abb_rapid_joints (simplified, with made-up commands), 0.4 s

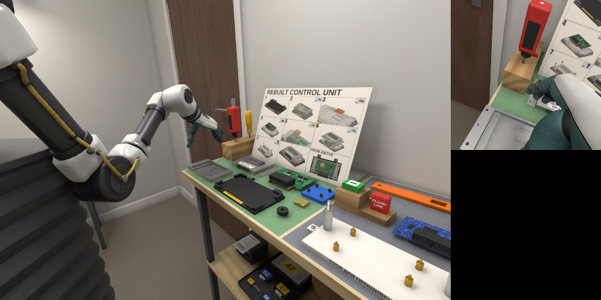R joints 16 4 103 -6 -77 47, 543 -267 130, 25 28 -93, 76 -65 1, 96, tips 15 -12 123, 21 106 124, 4 106 125, -13 107 122, -28 104 102. Torso joints 442. Base. Camera -199 -581 356, 90 28 -32, 26 -96 -9
MoveAbsJ [16.0,4.1,103.0,-5.9,-77.3,47.1], v10, fine, tool0;
g_MoveTo 96.0;
Set_thumb [15.0,-12.0,123.1];
Set_index [21.1,105.6,124.2];
Set_middle [4.0,106.3,125.3];
Set_ring [-12.5,106.7,121.6];
Set_little [-28.1,104.4,102.2];
Set_torso [441.8];
Set_base [0.0,0.0,0.0];

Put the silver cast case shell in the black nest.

MoveAbsJ [16.5,3.0,102.6,-6.6,-77.7,46.5], v20, fine, tool0;
Set_base [0.0,0.1,0.0];
